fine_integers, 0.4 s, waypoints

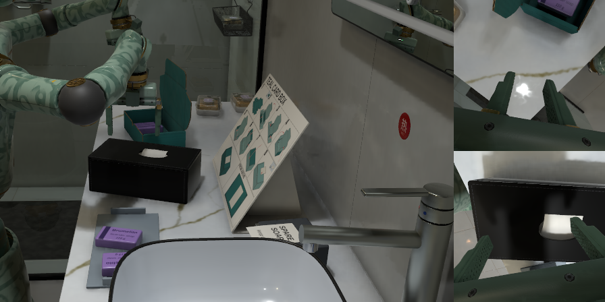R 425 -302 146, 0 1 -100, 93 -37 0, 107. L 582 213 190, 17 -12 -98, -98 -11 -16, 40. Base. Camera -17 -1657 658, 43 82 -37, 89 -45 5
42500,-30168,14633,-25983,-17630,-103,10659,58223,21315,19044,-22953,20795,-3310,3955,0,0,0

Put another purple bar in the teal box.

37116,-43693,14675,-27061,-15957,100,10659,58213,21316,19056,-22947,20787,-3302,3955,3,4,4
